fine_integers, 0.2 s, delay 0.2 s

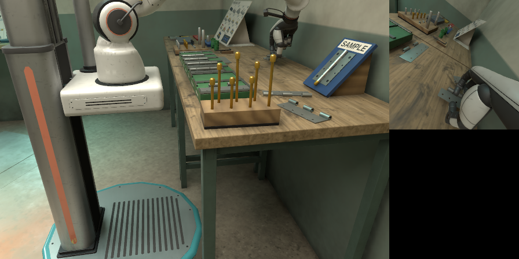R 740 341 848, -2 0 -100, 17 99 0, 9, tips 25 44 155, 25 87 157, 9 61 92, -14 58 82, -31 58 75. Base. Camera 165 -906 1118, 13 89 -43, 99 -16 -2
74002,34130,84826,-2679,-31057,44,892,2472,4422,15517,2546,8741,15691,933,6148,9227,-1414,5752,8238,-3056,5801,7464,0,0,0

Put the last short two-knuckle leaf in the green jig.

66887,36564,89419,-2009,-31063,748,0,2558,5576,15050,2719,7645,15186,934,6416,8885,-1429,6000,7937,-3074,5942,7167,-5,1,1
